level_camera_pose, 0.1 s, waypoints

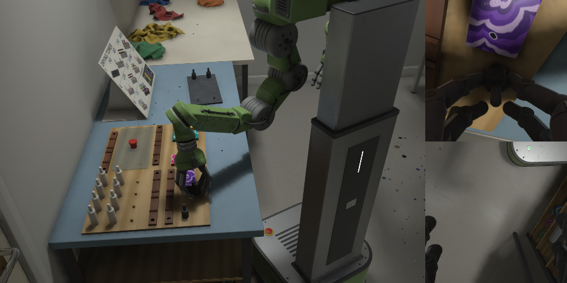R 496 864 1645, 0 100 0, -88 0 -47, 126, tips 18 -74 147, 18 74 147, -18 74 147, -18 -74 147. L -92 853 916, 11 97 -24, 91 0 40, 19, tips 18 17 147, 18 -18 147, -18 -16 146, -18 16 147. Base. Camera 887, -3 58 81, 100 5 0
R624716661500600500412500453126t500500500i500500500m500500500r500500500 L477713479511597476591500540019t500500500i500500500m500500500r500500500 B500500500

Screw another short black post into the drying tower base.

L477713479510597476592500539001t500490495i500516493m500514494r500485494
